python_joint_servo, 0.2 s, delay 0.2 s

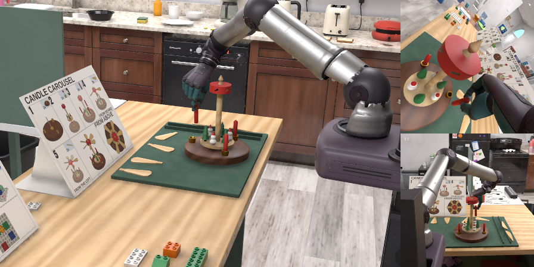R joints 15 63 -41 61 71 90 -142, 597 -233 153, 15 -2 -99, 19 98 0, 2, tips 15 34 124, 16 59 125, 7 45 63, -11 43 56, -22 42 51. Torso joints 778. Base. Camera -16 1450 689, 31 -89 -33, -94 -35 4
arm.servo_j([0.265, 1.106, -0.715, 1.061, 1.243, 1.572, -2.470])
arm.gripper.move(0.002)
arm.move_thumb(0.015, 0.034, 0.124)
arm.move_index(0.016, 0.059, 0.125)
arm.move_middle(0.007, 0.045, 0.063)
arm.move_ring(-0.011, 0.043, 0.056)
arm.move_little(-0.022, 0.042, 0.051)
torso.move(0.778)
base.move(0.000, 0.000, 0.000)

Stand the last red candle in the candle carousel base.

arm.servo_j([0.217, 1.133, -0.677, 1.088, 1.193, 1.570, -2.626])
arm.gripper.move(0.000)
arm.move_thumb(0.016, 0.043, 0.122)
arm.move_index(0.017, 0.052, 0.123)
